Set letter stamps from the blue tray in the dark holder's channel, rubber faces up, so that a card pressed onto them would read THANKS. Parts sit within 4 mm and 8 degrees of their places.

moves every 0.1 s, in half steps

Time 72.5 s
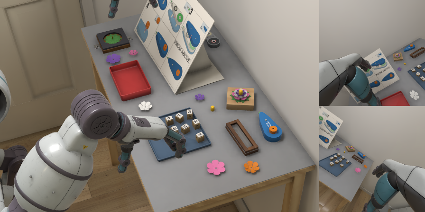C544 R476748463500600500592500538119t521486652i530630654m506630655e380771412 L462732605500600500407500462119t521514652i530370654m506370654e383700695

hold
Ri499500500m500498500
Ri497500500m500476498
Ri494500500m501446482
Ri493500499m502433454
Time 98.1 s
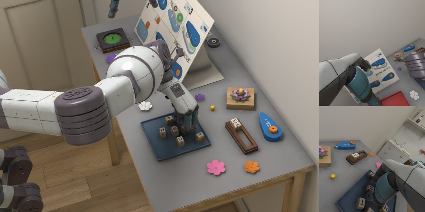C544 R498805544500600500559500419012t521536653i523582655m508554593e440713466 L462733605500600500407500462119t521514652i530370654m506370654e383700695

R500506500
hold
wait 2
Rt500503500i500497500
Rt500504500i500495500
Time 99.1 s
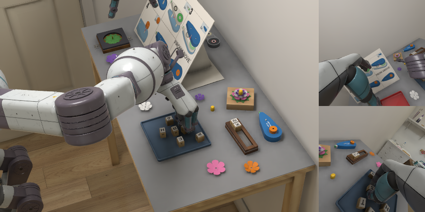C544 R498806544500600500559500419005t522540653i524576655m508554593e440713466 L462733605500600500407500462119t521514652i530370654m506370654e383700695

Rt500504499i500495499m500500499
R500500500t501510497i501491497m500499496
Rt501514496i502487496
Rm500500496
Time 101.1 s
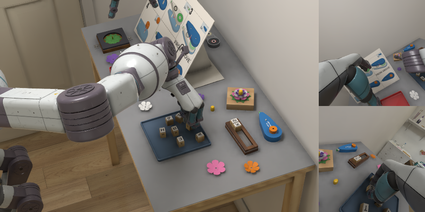C544 R503804545500600500559500419003t521542653i524574655m509555579e442713468 L462733605500600500407500462119t521514652i530370654m506370654e383700695

R500512500
R500506500
R500504500
hold
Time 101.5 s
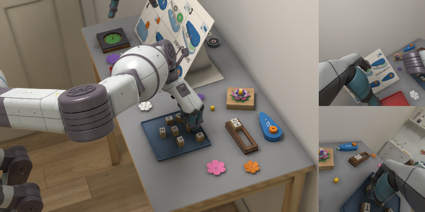C544 R503806545500600500559500419003t521542653i524574655m509555579e442713468 L462732605500600500407500462119t521514652i530370654m506370654e383700695

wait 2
Rt501507498i501493498
Rt499500500i500499500
Rt500499500i500501500
hold
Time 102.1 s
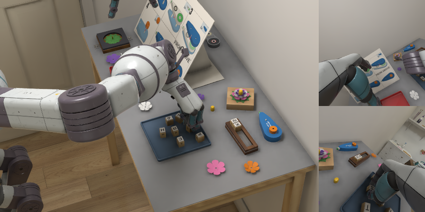C544 R502806545500600500559500419005t521540653i524575655m509555579e442713468 L462732605500600500407500462119t521514652i530370654m506370654e383700695

Rt501500500i500501500
Rt501499500i500501500
Rt500495500i499505500m500500501
Rt500492500i499508499m500497504
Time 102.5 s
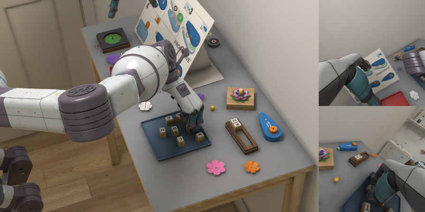C544 R502806545500600500559500419008t521538653i524578655m509555579e442713468 L462733605500600500407500462119t521514652i530370654m506370654e383700695

Rt500494500i499506500m500499509
Rt500498500i500502500m500500506
Rm500501506
Ri500499500
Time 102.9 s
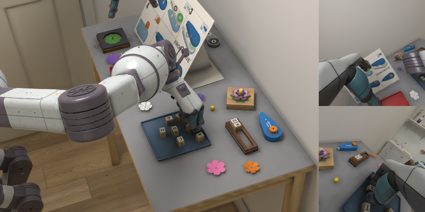C544 R502806545500600500559500419015t521533653i523583655m509554587e442713468 L462733605500600500407500462119t521514652i530370654m506370654e383700695

R500496500
R500490500m500500503
R500480500
R500472500m500500503
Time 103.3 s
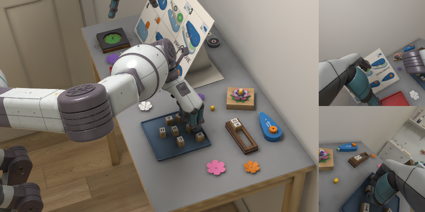C544 R502804545500600500559500419015t521533653i523583655m509554591e441713468 L462733605500600500407500462119t521514652i530370654m506370654e383700695

R500474500500494500500m500501502
R500486500500482500500
R498496498500464500500
R498498496500448500500
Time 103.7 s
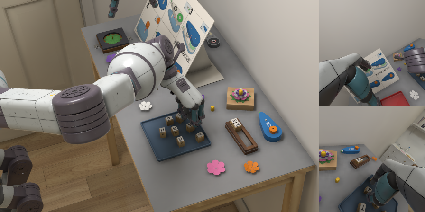C544 R502800545500600500569500427015t521533653i523583655m509554592e439712464 L462733605500600500407500462119t521514652i530370654m506370654e383700695

R498498496500432500500e461528428
R498498496502424500500
R498496496502420500500
R498496496502418500500
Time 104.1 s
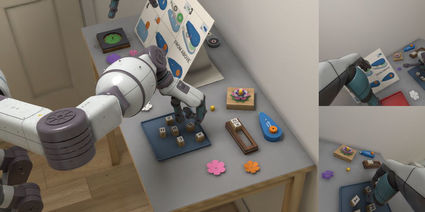C544 R502800545499600499596501471015t521533653i523583655m509554592e430718450 L462732605500600500407500462119t521514652i530370654m506370654e383700695

R498496496502416498500
R498498496504416498500
R498496496504422500500e455552443
R500498496502432500500
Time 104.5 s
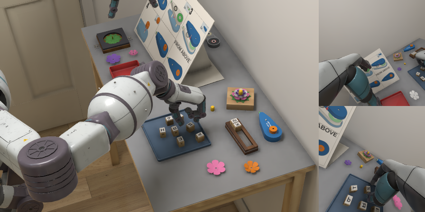C544 R501799544500600499596501528015t521533653i523583655m509554592e421727436 L462732605500600500407500462119t521514652i530370654m506370654e383700695

R502498498502446500500
R502498500504460500500
R500496500504474500500
R500498498502488500500
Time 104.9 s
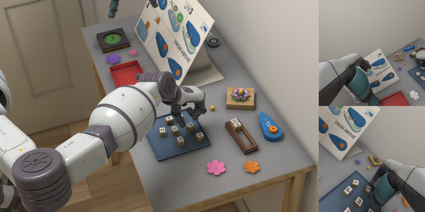C544 R502799544500600500583500556015t521533653i523583655m509554592e417731433 L462733605500600500407500462119t521514652i530370654m506370654e383700695

R500500498500496500500
hold
hold
hold
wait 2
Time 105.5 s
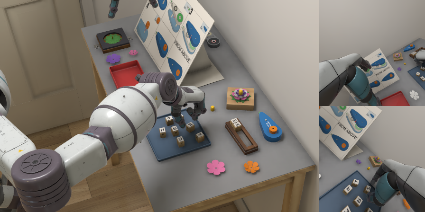C544 R502799544500600500582500558015t521533653i523583655m509554592e417731433 L462733605500600500407500462119t521514652i530370654m506370654e383700695

R502506506500496502500
R506512510
R506520508500496500500
R502526504
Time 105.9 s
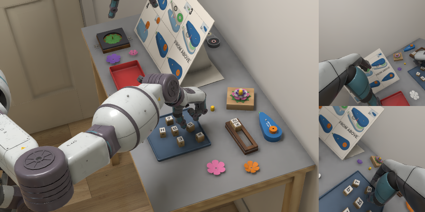C544 R502802545500600500580500560015t521533653i523583655m509555592e419730434 L462733605500600500407500462119t521514652i530370654m506370654e383700695

R498526500
R498518500
R500510500
R500506500
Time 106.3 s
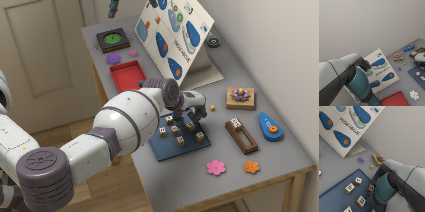C544 R502805545500600500580500560015t521533653i523583655m509555592e419731434 L462732605500600500407500462119t521514652i530370654m506370654e383700695

R500504500
hold
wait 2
Rt500503500i500496500
Rt500504500i500494500
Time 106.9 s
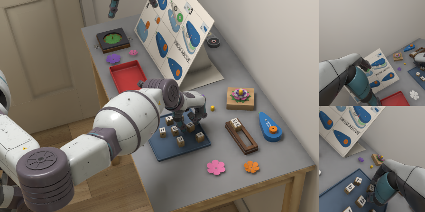C544 R502805545500600500580500560014t521534653i523582655m509555592e419731434 L462732605500600500407500462119t521514652i530370654m506370654e383700695

Ri501494500
Rt500503500i501494500
Rt500503500i501494500
Ri500496499
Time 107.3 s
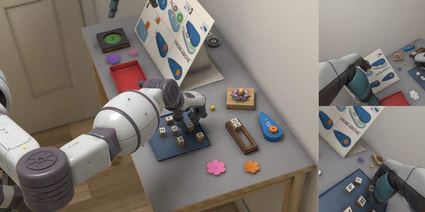C544 R502805545500600500580500560008t521537653i524576656m509555593e419731434 L462733605500600500407500462119t521514652i530370654m506370654e383700695

Rt501508498i501492497m500500497
Rt501513496i502488495m500499496
R500498500t501514496i502488496
R500492500t501514496i502486496m500500496
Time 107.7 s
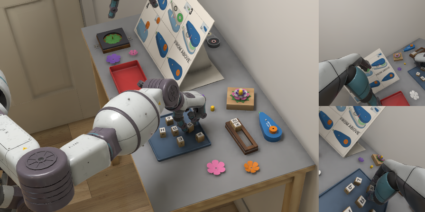C544 R502805545500600500580500560006t521538653i524575654m509554589e419731434 L462733605500600500407500462119t521514652i530370654m506370654e383700695

R500482500m500500496
R500472500m500500496
R500466500m500500496
R500466500
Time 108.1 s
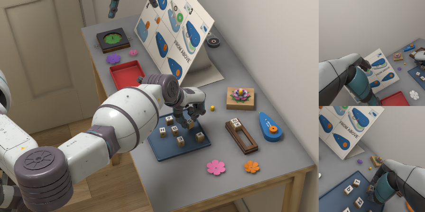C544 R502800545500600500580500560006t521538653i524575655m509554584e419730434 L462732605500600500407500462119t521514652i530370654m506370654e383700695

R510470498500502502500m500500496e502498502
R528476496498506504500
R554484489494512508500t502514497m500501497
R580486485492518510500
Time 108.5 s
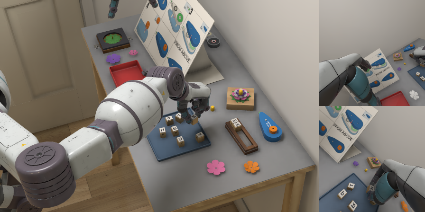C544 R508795544497600498583503556006t521538653i524575655m509554580e421727437 L461732605500600500407500462119t521514652i530370654m506370654e383700695

R602490483490522512500
R616494479488526514500
R614498477490526514500
R602500479492524512500
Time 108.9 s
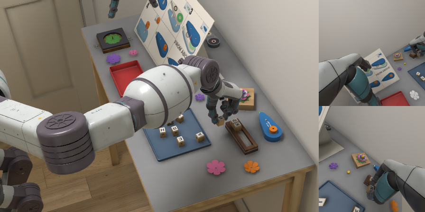C544 R529794540485599493590516541006t521538653i524575655m509555579e433718452 L462733605500600500407500462119t521514652i530370654m506370654e383700695

R582502483492518510500
R558500487494512506500
R536498492496508502500
R518498494
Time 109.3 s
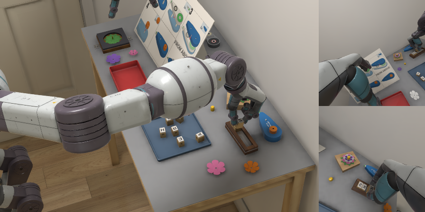C544 R542794537478597492592523531006t521538653i524575655m509555579e440716463 L462733605500600500407500462119t521514652i530370654m506370654e383700695

R508500498
R502504498
R500504500
R500504500
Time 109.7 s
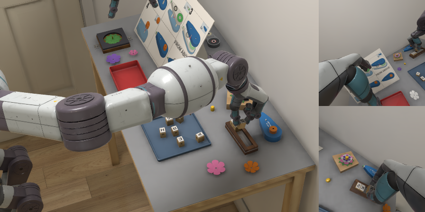C544 R543794537479597491592523531006t521538653i524575655m509555579e440716464 L462733605500600500407500462119t521514652i530370654m506370654e383700695

hold
hold
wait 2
R500506502500504502500
R500512504500506502500
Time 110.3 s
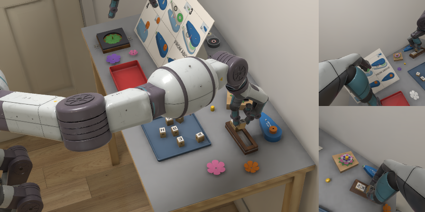C544 R543795537479597492593523530006t521538653i524575655m509555579e441716464 L462732605500600500407500462119t521514652i530370654m506370654e383700695

R500520504
R500522504t503514496i502487496m500501499
R498522502
R498518502
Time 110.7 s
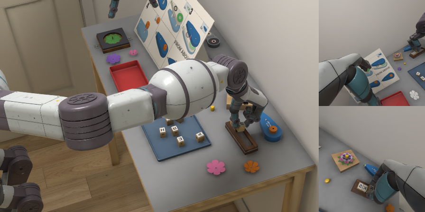C544 R543799538478597492593524528007t522538653i524575655m509556579e441717465 L462733605500600500407500462119t521514652i530370654m506370654e383700695

R500514502e502512496
R502510502
R504506502
R504502504502500498500
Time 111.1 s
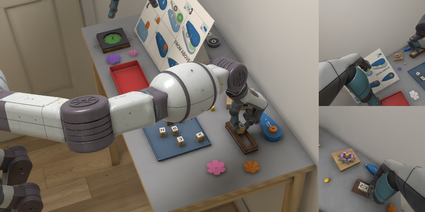C544 R543801538478597492593523528007t522538653i524575655m509556579e442719465 L462733605500600500407500462119t521514652i530370654m506370654e383700695

R500500502506500488500
R492500498510500476500
R486502494512500468500
R484504494512500470500
